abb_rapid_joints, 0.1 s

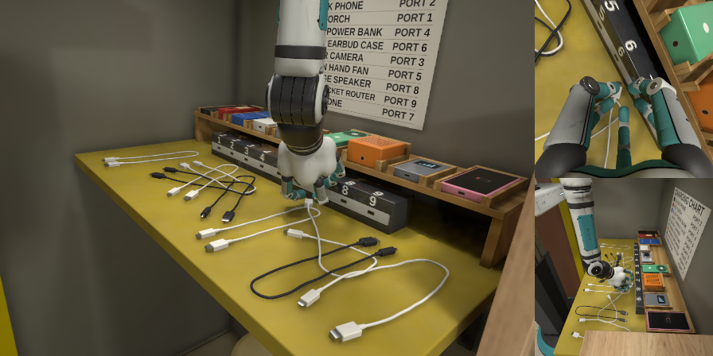R joints 34 72 107 -67 -43 109, 531 -133 51, 58 36 -73, 30 -93 -21, 32, tips 0 -24 147, 23 -7 146, 15 20 146, -14 19 146, -23 -8 146. Torso joints 964. Base. Camera 28 -582 300, 62 71 -34, 77 -64 5
MoveAbsJ [34.4,72.5,106.7,-66.8,-42.6,109.2], vmax, fine, tool0;
g_MoveTo 32.2;
Set_thumb [0.0,-24.2,146.6];
Set_index [22.8,-7.5,146.4];
Set_middle [14.5,19.5,146.5];
Set_ring [-13.9,19.4,146.4];
Set_little [-23.1,-7.6,146.5];
Set_torso [963.7];
Set_base [0.0,0.0,0.0];

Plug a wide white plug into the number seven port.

MoveAbsJ [34.2,72.8,106.4,-66.6,-42.6,109.3], vmax, fine, tool0;
g_MoveTo 32.4;
Set_thumb [0.0,-24.9,146.6];
Set_index [22.9,-7.6,146.4];
Set_middle [14.7,19.5,146.4];
Set_ring [-13.9,19.5,146.3];
Set_little [-23.2,-7.7,146.4];
